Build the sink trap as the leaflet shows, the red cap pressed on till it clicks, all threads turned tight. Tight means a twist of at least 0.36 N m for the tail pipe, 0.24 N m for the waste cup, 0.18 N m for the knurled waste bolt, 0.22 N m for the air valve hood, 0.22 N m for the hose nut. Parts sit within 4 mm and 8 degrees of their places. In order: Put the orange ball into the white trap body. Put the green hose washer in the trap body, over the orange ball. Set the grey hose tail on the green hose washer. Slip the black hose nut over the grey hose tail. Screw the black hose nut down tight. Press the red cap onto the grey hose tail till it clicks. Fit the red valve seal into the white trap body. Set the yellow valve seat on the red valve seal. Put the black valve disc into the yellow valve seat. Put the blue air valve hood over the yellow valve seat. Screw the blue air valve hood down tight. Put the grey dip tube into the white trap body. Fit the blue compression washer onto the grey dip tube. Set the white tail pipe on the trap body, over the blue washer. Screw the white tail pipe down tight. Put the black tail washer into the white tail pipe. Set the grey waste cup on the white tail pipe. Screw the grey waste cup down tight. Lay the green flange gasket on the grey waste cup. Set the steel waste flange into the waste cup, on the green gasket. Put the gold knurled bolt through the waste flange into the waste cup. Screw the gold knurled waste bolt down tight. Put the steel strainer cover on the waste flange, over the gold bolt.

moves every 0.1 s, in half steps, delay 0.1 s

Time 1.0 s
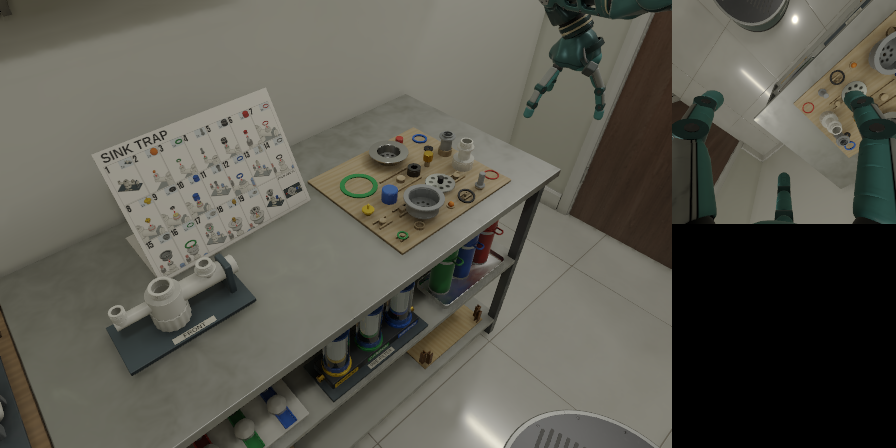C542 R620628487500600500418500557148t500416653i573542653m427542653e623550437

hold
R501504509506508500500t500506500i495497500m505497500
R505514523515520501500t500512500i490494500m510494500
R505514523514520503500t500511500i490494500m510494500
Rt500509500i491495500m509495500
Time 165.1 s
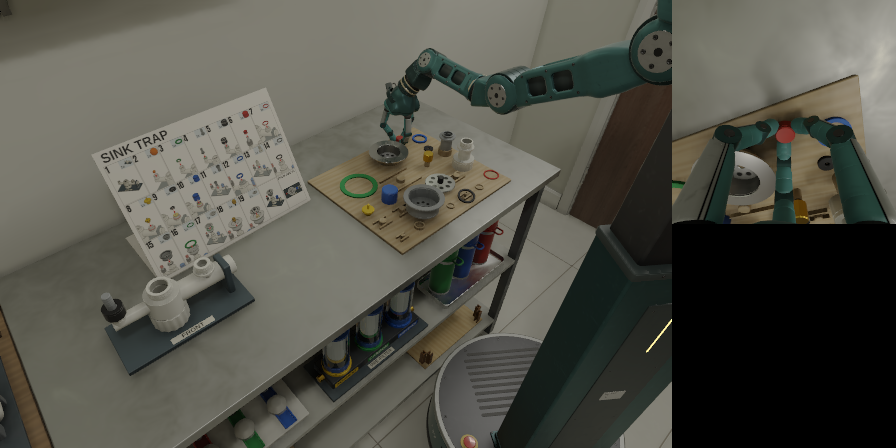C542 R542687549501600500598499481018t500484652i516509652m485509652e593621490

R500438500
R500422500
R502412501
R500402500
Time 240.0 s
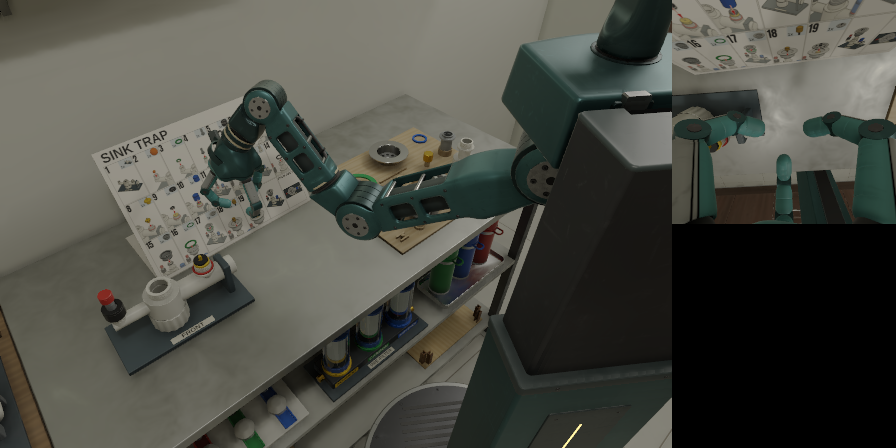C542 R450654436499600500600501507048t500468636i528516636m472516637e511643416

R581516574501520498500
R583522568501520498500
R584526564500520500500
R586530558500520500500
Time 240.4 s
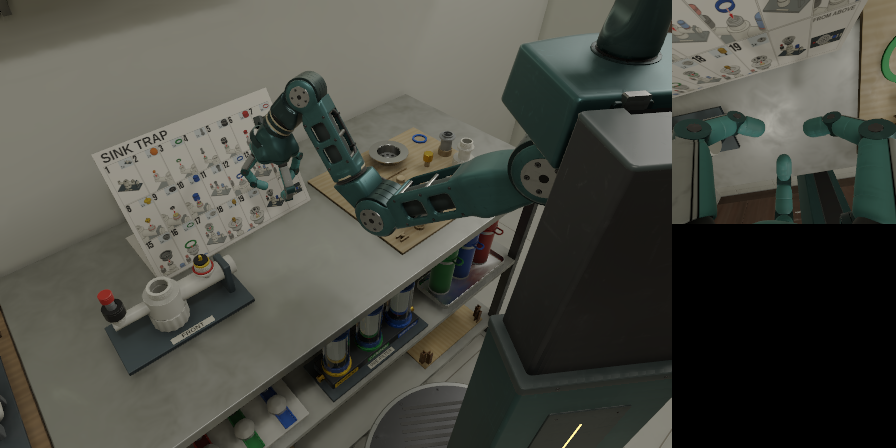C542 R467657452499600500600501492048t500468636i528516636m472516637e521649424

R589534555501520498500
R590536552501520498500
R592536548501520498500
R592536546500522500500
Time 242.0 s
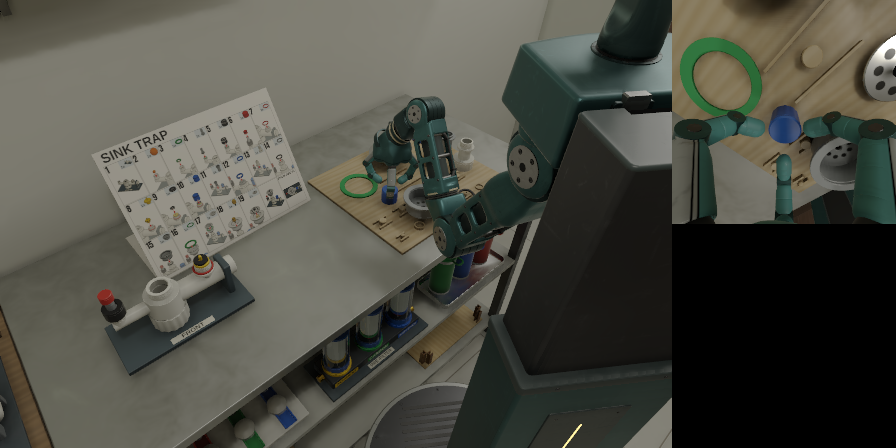C542 R529682482500600500582500443048t500468636i528516636m472516637e560669426

hold
R500500500
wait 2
R500508500
R502516501498500499500
R502520501
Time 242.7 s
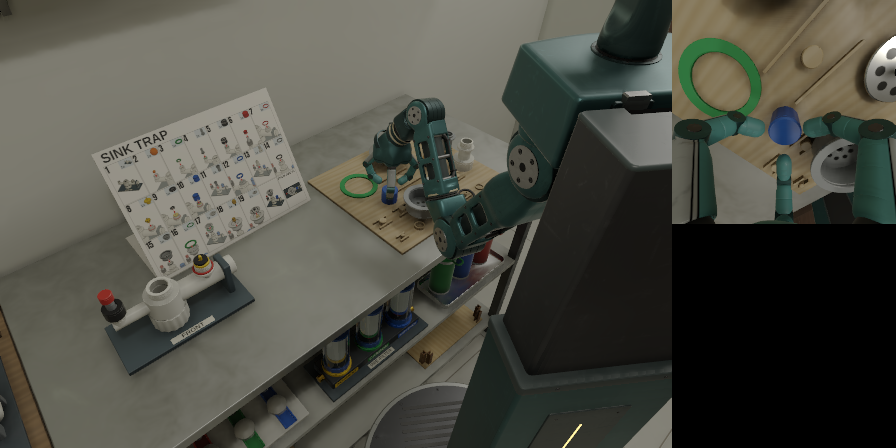C542 R529683482500600500582500442048t500468636i528516636m472516637e560669426

R500520500
R500518500
R500514500
R500512500
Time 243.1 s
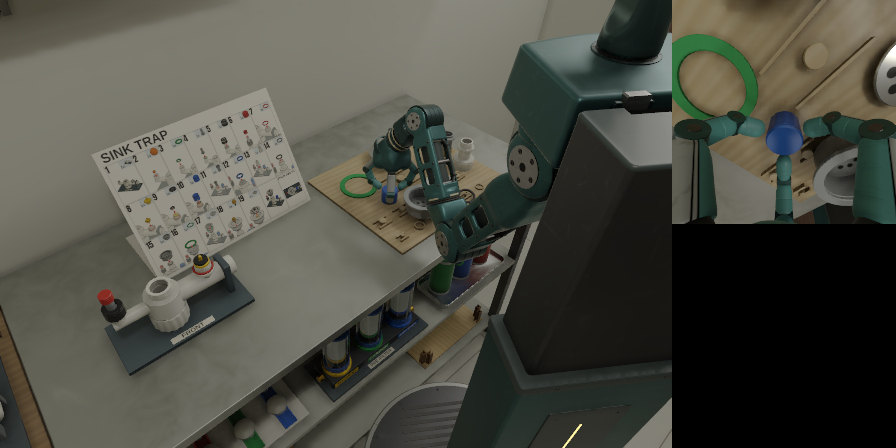C542 R529687482500600500582500442048t500468636i528516636m472516637e561670424

R500510500
hold
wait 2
Rt500504500i496498500m505497500
hold
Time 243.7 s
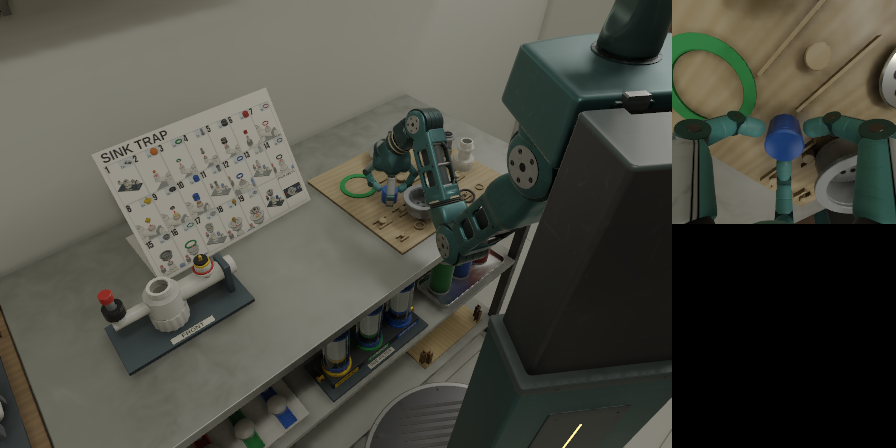C542 R529688482500600500582500442048t500468636i528516636m472516637e561671423

Ri496498500
Rt500505500i496497500m505497500
Rt500500499i499500500m501500500
Rt500501499i497498498m503498498
Rt500503498i494497496m506497496
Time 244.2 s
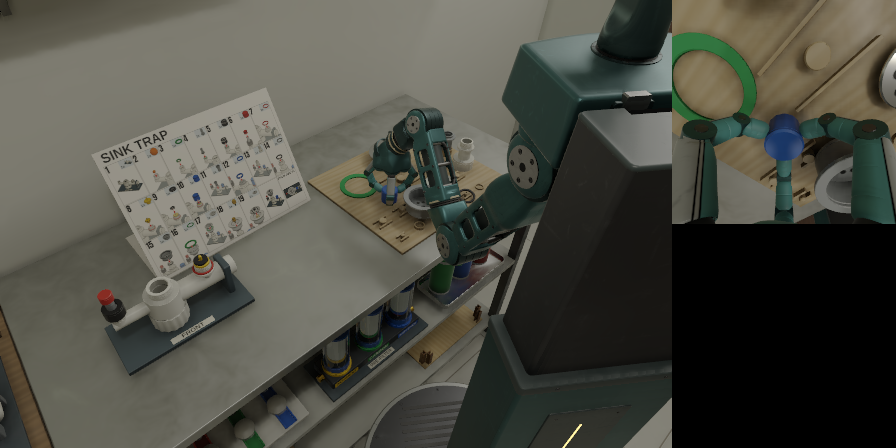C542 R529688482500600500582500442038t500473637i524514637m477513637e561671423

Rt500505497i493496495m508496495
Rt500505498i493496497m507496496
hold
hold
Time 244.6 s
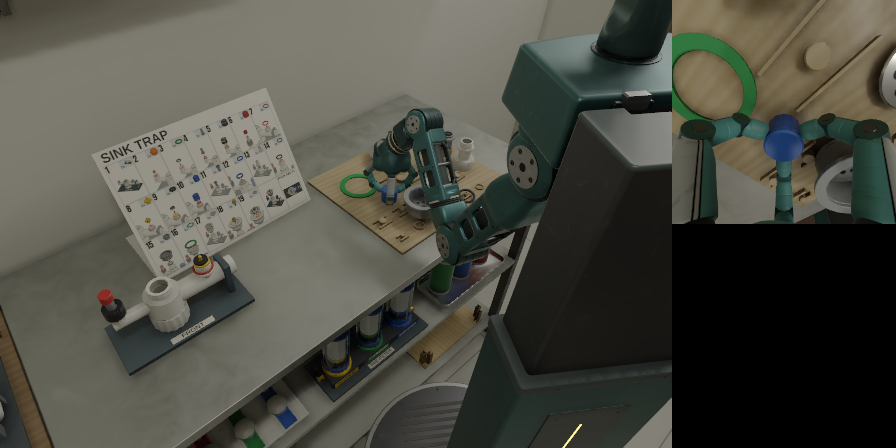C542 R529688482500600500582500442037t500473636i523513635m478513636e561671423

R498492499
R494484498500498500500
R481482494500494500500
R466486488500490500500
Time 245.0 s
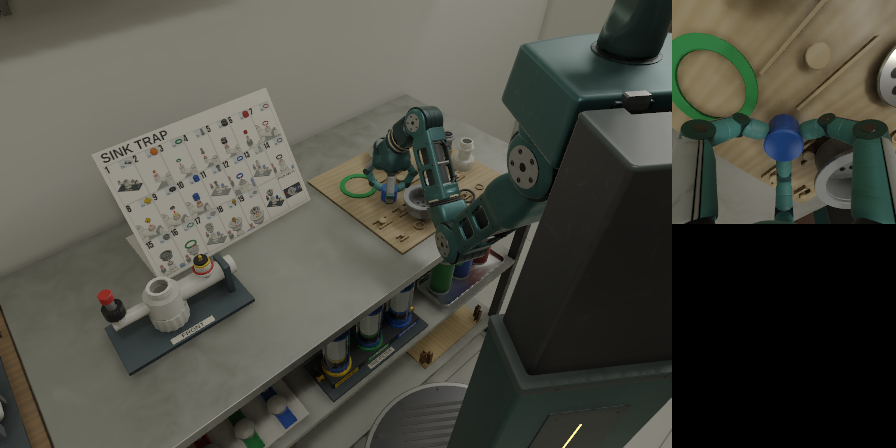C542 R529687482500600500582500443037t500473636i523513636m478513636e561670423

R451488483500482500500
R441486480500476500500
R432484477500472500500
R424480474500468500500
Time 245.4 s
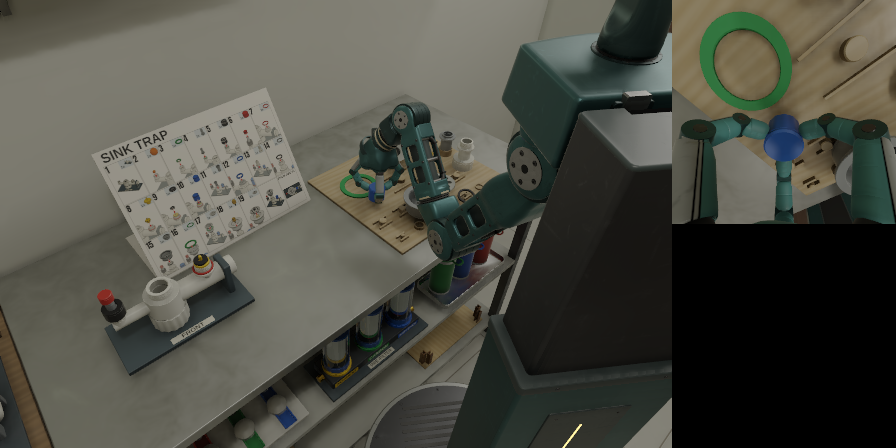C542 R519684479500600500588500453037t500473636i523513636m478513636e556669425

R422478474500464500500
R424476474499464502500
R425476477499464502500
R425474477500464500500
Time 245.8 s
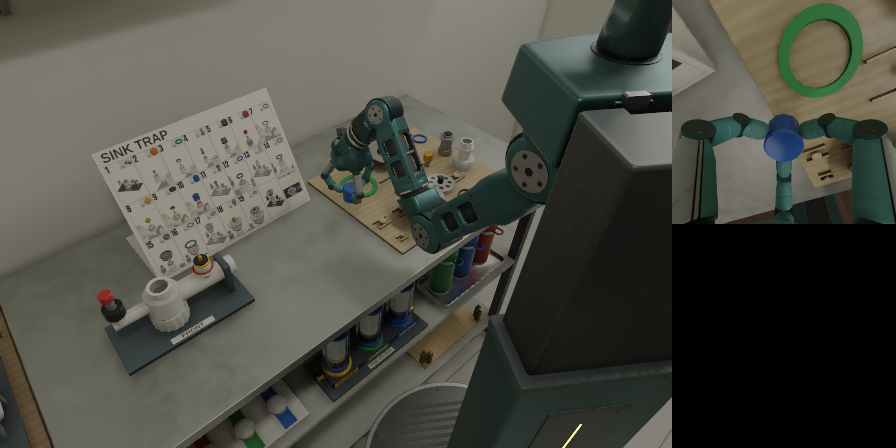C542 R503679473501600500597499477037t500473636i523513636m478513636e547665427

R427472478500464500500
R429472478499464502500
R429470478499464502500
R429468478500464500500
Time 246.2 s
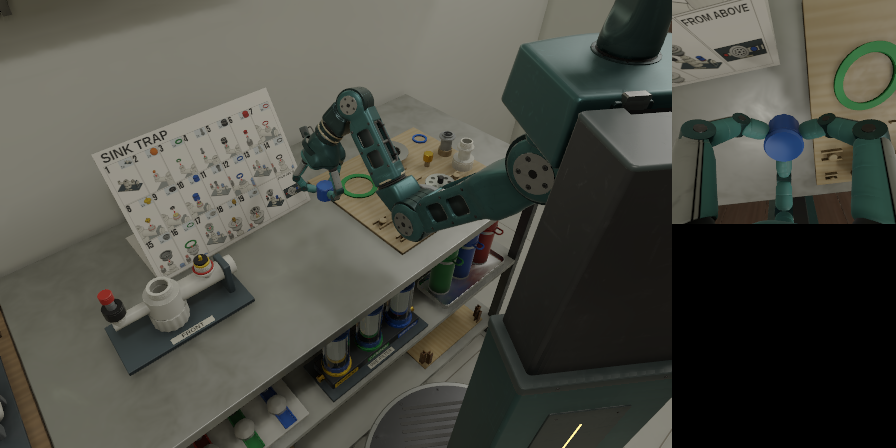C542 R487674468501600500600499504037t500473636i523513636m478513636e537658430

R429468478500464500500
R430470476499464502500
R432468475499464502500
R433468473499464502500
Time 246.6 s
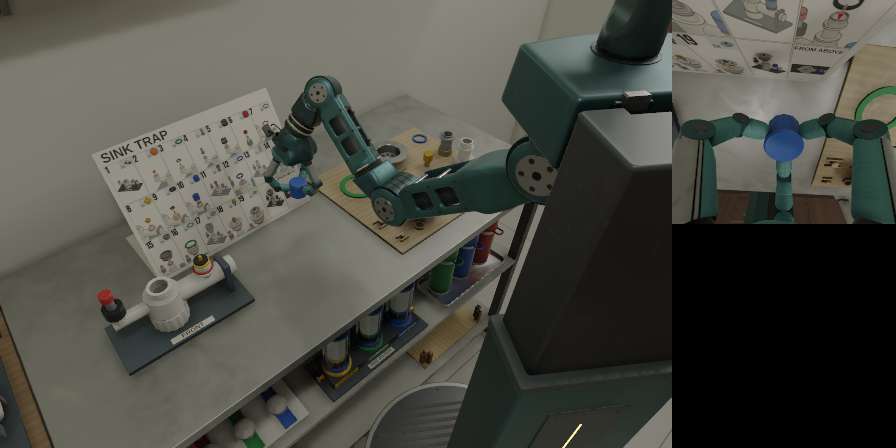C542 R472667464501600500595499530037t500473636i523513636m478513636e526649432

R432468471500464500500
R432468469500464500500
R434468465499464502500
R436470459499464502500
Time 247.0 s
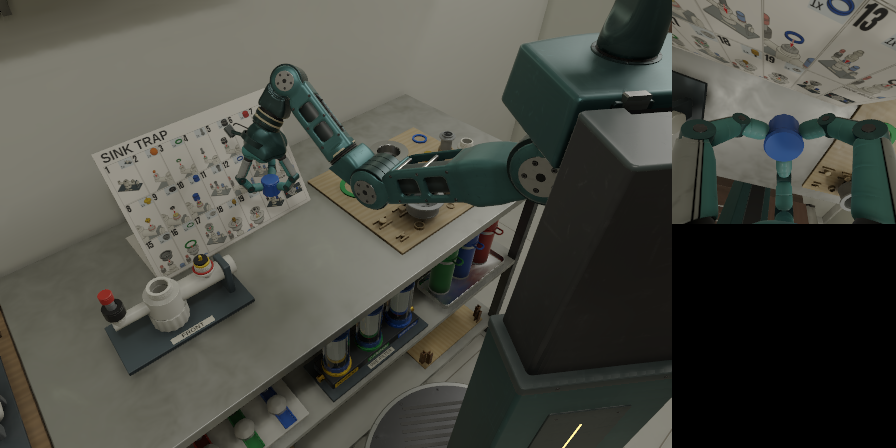C542 R457660457501600500584499555037t500473636i523513636m478513636e516637432

R439472454501464503500
R441474449501464503500
R446478442500464500500
R450482435500464500500
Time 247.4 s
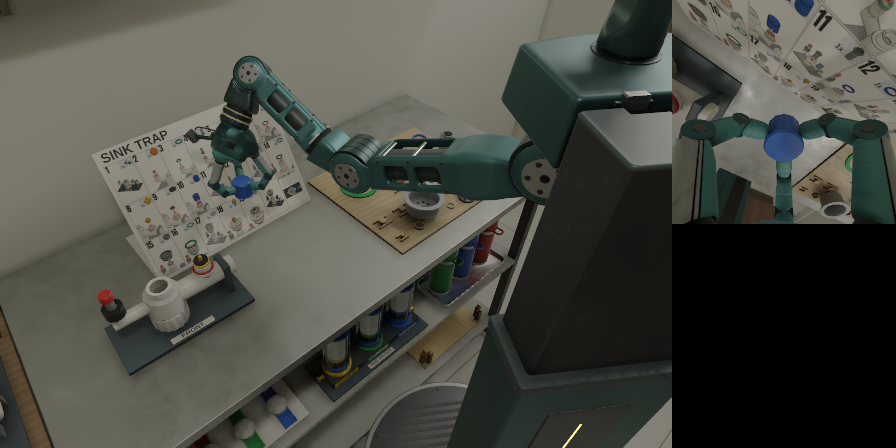C542 R444654448500600500566500575037t500473636i523513636m478513636e506625429

R457488426499464502500
R465492421499466502500
R472498413500466500500
R476502408500464500500
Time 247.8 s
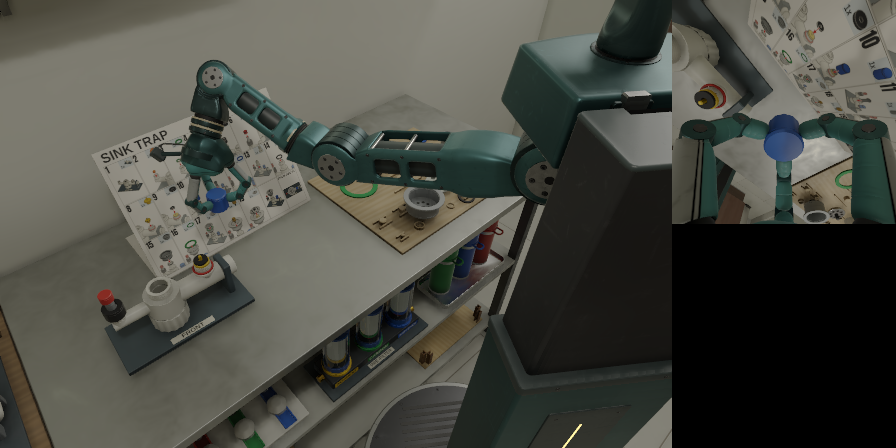C542 R434652432500600500544500590037t500473636i523513636m478513636e499615421

R482506409500468500500i494496496m506496498
R488508416500474500500
R496510429500482500500
R500510445497488501500
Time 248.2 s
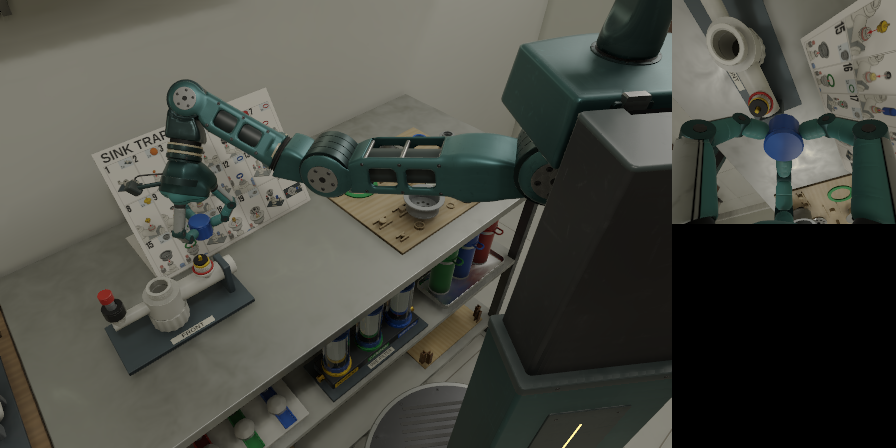C542 R430653413500600501521499598037t500473636i523513636m478513636e494614411

R500512468497494501500
R501514485
R501512498
hold
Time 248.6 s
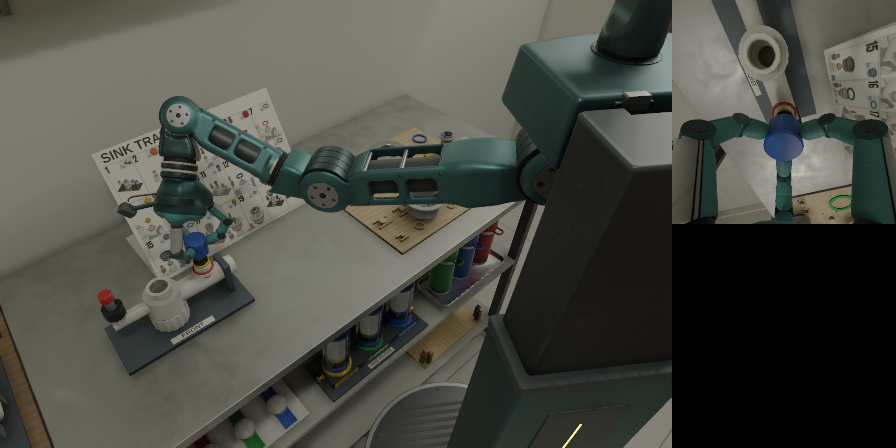C542 R430655405499600500516500599037t500473636i523513635m478513637e494618407

hold
hold
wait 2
R500498500501498498500
hold
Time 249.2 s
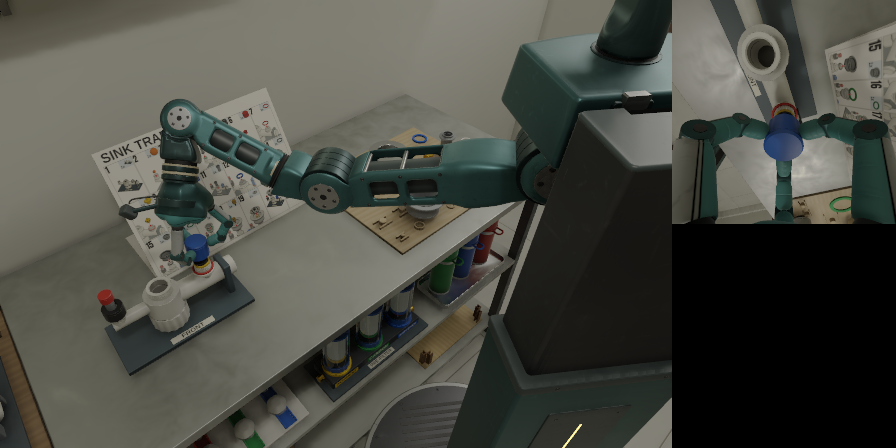C542 R430656405499600500516500599037t500473636i523513635m478513637e494618407

R501500498500500500500
hold
hold
Ri494496498m506496496
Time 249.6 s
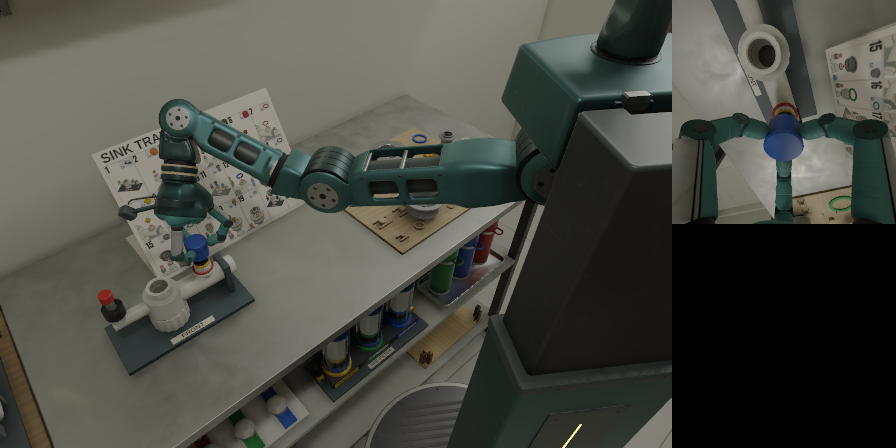C542 R430656405500600500515500599037t500473636i523513635m478513637e494618407

R499502502499500497500
R499506502497500495500
R499508502
R499510502
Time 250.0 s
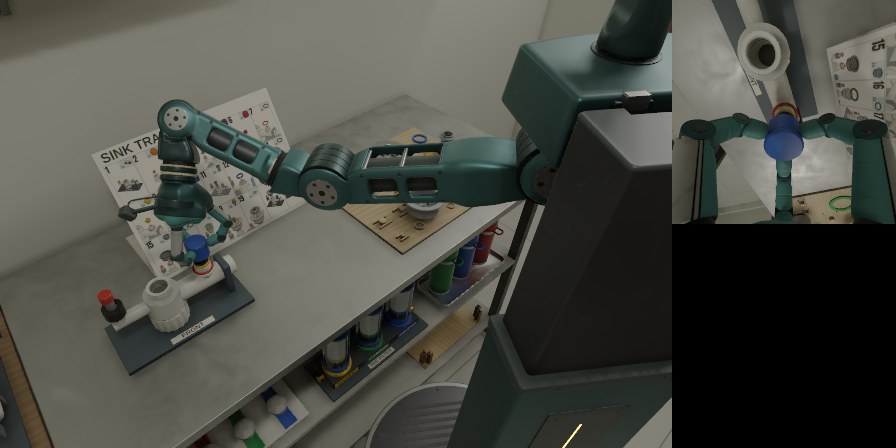C542 R430657405502600499515501599037t500473636i523514636m478513636e494616407

R500512500
R500512500
R500508500
R500506500
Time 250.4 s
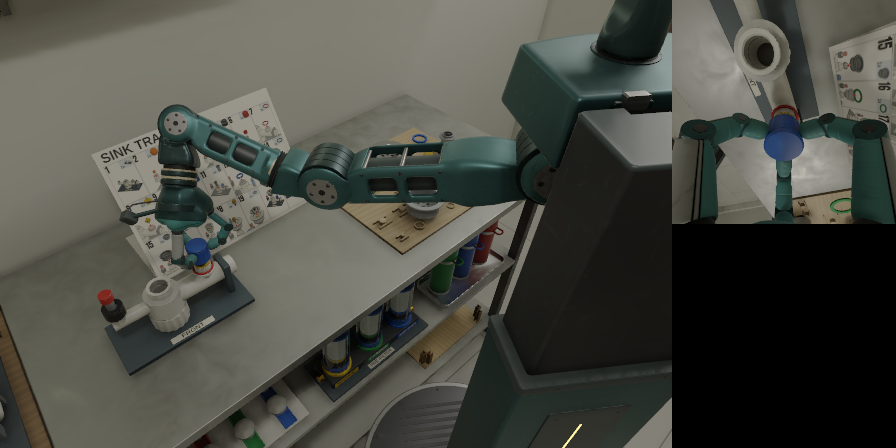C542 R430659405502600499515501599037t500473636i523514636m478513636e494616407

R500506500
R500508500
R500508500i494495497m506496497
R502510501
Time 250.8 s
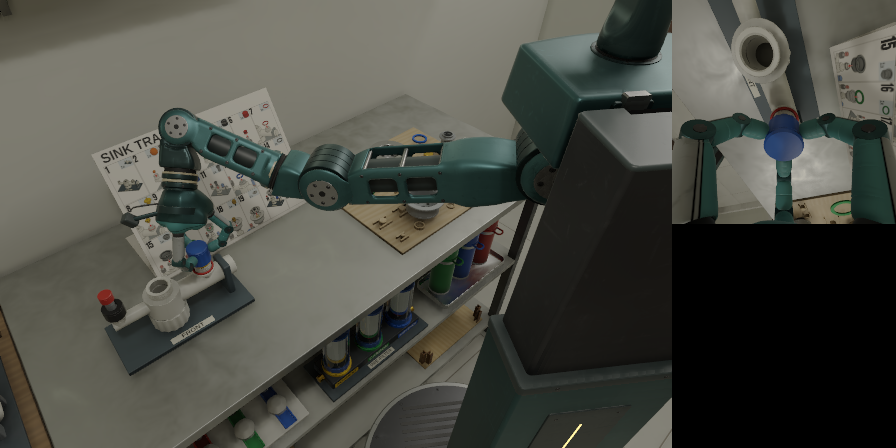C542 R430661405502600499516501599037t500473636i523514636m478513636e494617407

R502512501
R500512500
R500508500i494495497m506496497
R501506498i494495497m506496497
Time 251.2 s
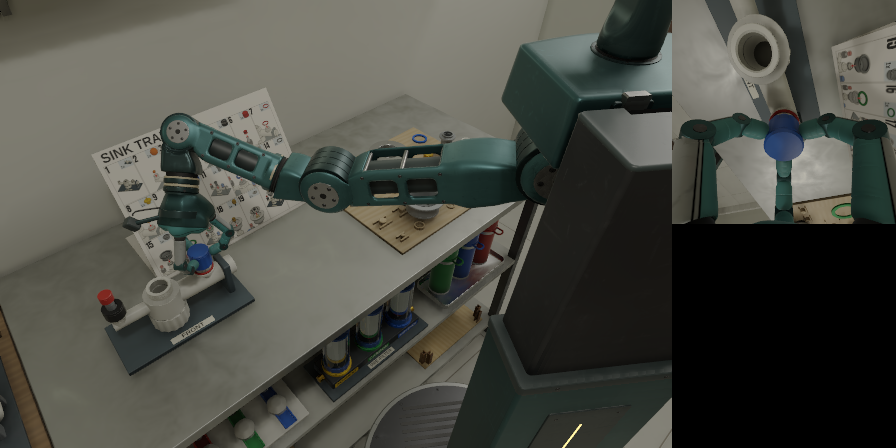C542 R430663405502600499515501599037t500473636i523513636m478513636e494618407

R500504500i494495497
Ri494495497m506496497
Ri494495497m506496497
Ri495496497m506496497
R500504500500504500500i495496497m506496497
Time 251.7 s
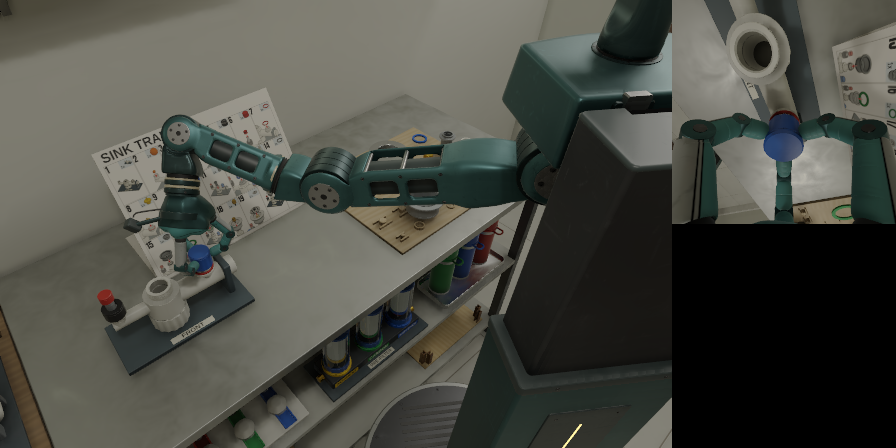C542 R430664405502600499515501599037t500473636i523513636m478513636e494618407

R500504500500518500500i495496497m506496497
R500502500498536499500i495495498m506496497
R500504500498560499500i495495498m506496497
R500504500500580500500i495495498m506496497
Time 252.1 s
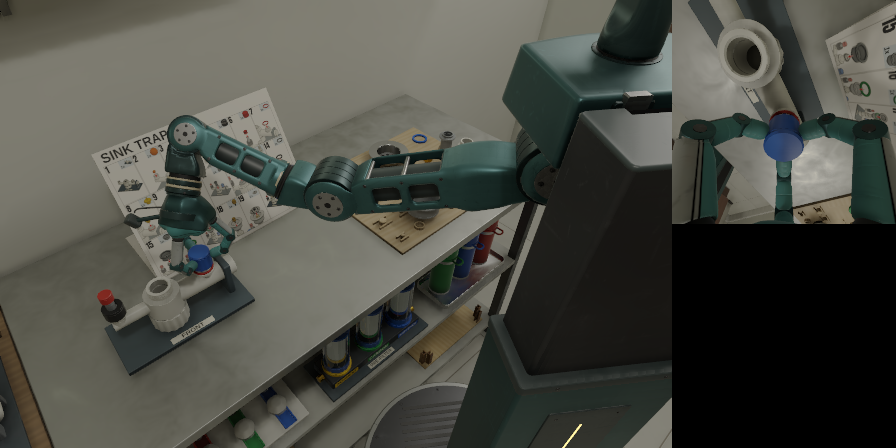C542 R430664405502600498533501594037t500473636i523513636m478513636e496623407

R501504498500588500500i495495498m506496497
R501504498500588500500i495495497m506496497
R501504498500588500500i494495497m506496497
R501504498500586500500i495495497m506496497
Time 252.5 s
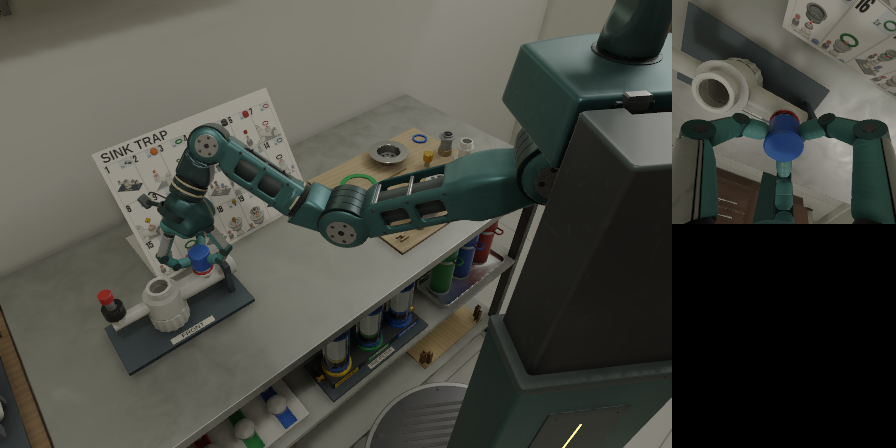C542 R430664405500600498582501557037t500473636i523513636m478513636e501636404

R501504498500572500500i495495498m506496497
R501502498500552500500i495495498m506496497
R501502498500530500500i495495498m506496497
Ri495495497m505496497
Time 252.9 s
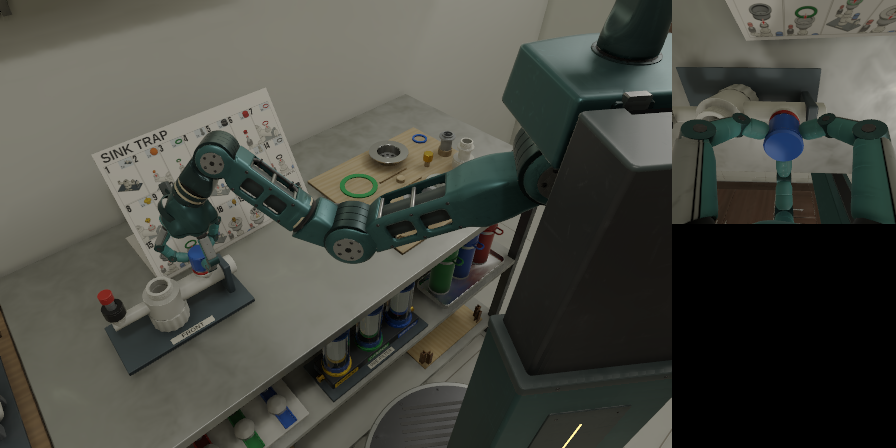C542 R430664405499600498599502514037t500473636i523513636m478513636e503641399

Ri495495497m505496497
Ri495495497m505496497
Rt500504498i496496498m504497498
R500500500t500501499i498499499m501499499
R500494500t500499500i500500501m499500500
R500486500t500499500i501501500m499501500
R498476499t500498500i501501500m499501500
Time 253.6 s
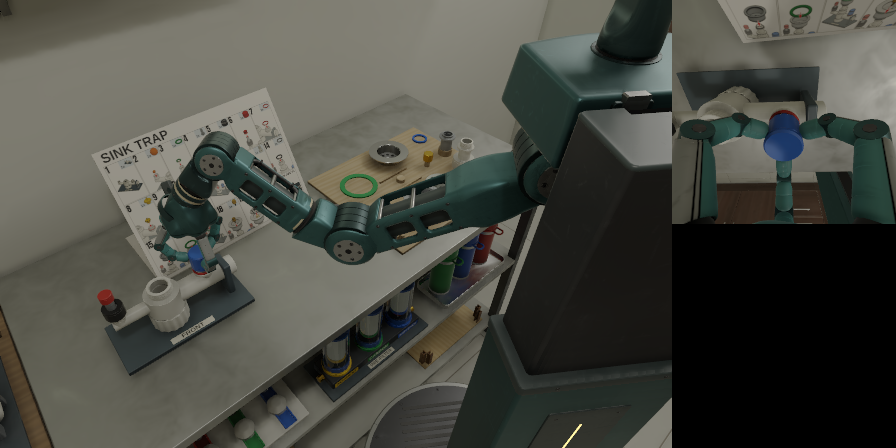C542 R430664405499600498599501512039t500472636i524514636m477513636e503641399

R498472499500500500500t500498500i502501499m498501500
R500476500t500498500
R500488500m497501500
Ri501500500
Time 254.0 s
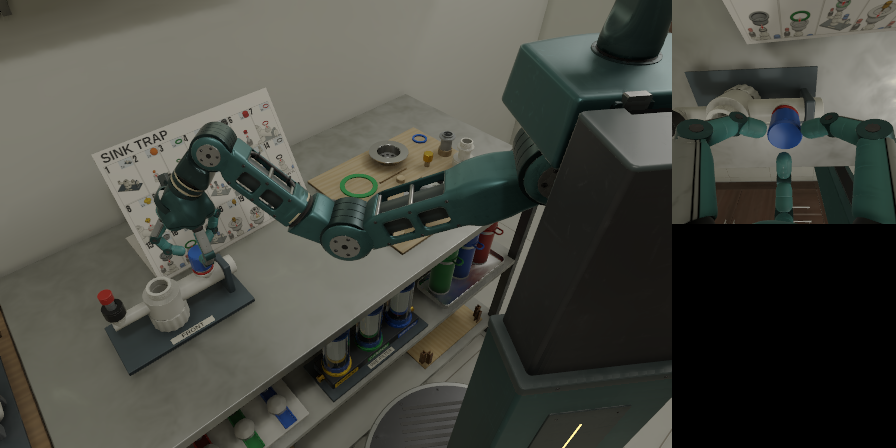C542 R430659405499600498599501512043t500470636i526515636m475514636e502639399

Ri501500501
hold
R500500500500492500500t500501500i498499500m503499500
R500500500503452499500t500506500i496498500m504497500
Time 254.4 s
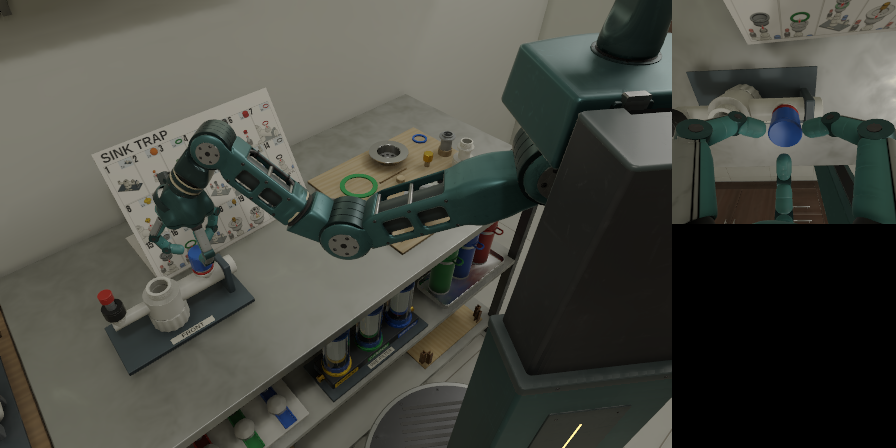C542 R430658405499600498599501513045t500469636i527516636m473515636e501638399

R500502500505406497500i496498500
R499500502504384499500i496498500m504498500
R499500502499382502500t500503498i494497497m506497497
R499500502497384501500t500499500i499499500m501499500
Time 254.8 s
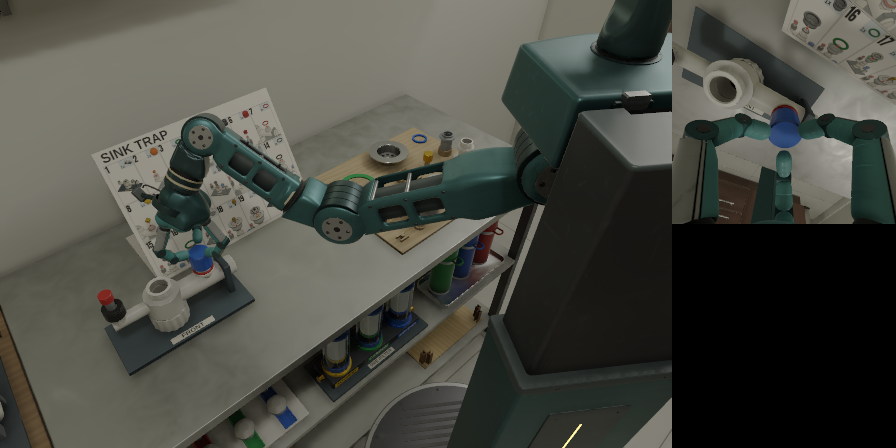C542 R430658405501600501569499572034t500475636i522513636m478513636e499633403

R500500500499390502500t500501499i496498498m504498498
R501508498499428502500t500499501i501501501m499501501
R501520498500476500500t500502500i497498499m503499499
R500520500500534500500t500500501i502501501m498501501
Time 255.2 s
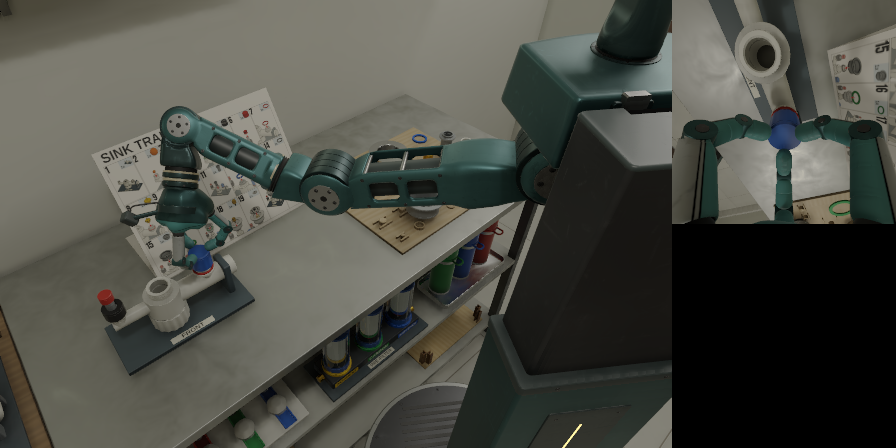C542 R430659405500600500513500599030t500475636i520511634m481511634e494619406

R499516502501580498500i502501503m497502503
R499516502499606497500t500500501i503502503
R500518500499616497500i503502504m496502504
R502516501500622500500i504502504m496502504
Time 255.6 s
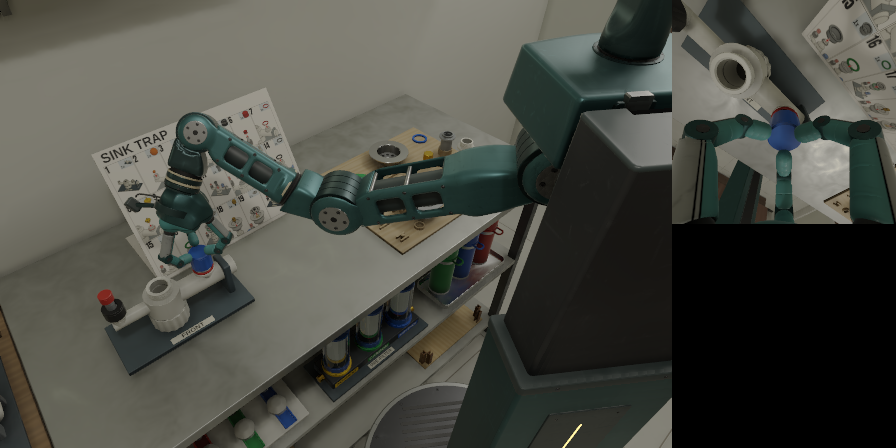C542 R430660405500600500564500577029t500476636i519511634m481511634e498629405

R503516499500624500500i505503505m495503505
R501508498500592500500
R501496498500544500500m494503505
R503494499500482500500i505503505m494503505
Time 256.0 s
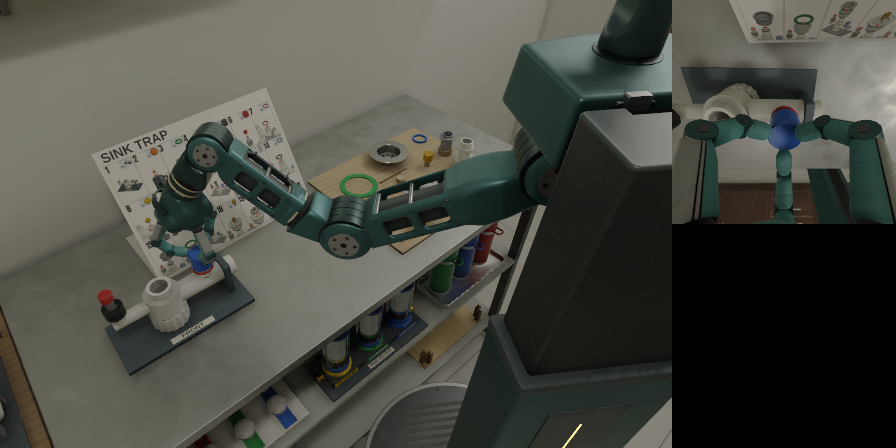C542 R430659405501600500599499515031t500476637i520512636m480511636e501638399

R502496501499426502500i505503503m497502502
R499498502499392502500i503502502m502499498
R499498504499382502500i499499499
R497500501498382499500i497498498
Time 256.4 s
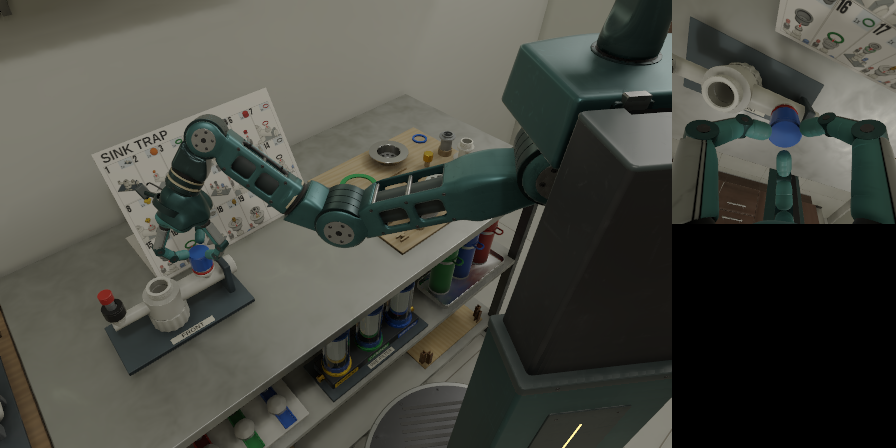C542 R430659405501600501576499565037t500476637i525514639m477513638e500634402

R498500499498384499500i497498497
R499504497497412501500
R500518500499458502500
R501522503500512500500
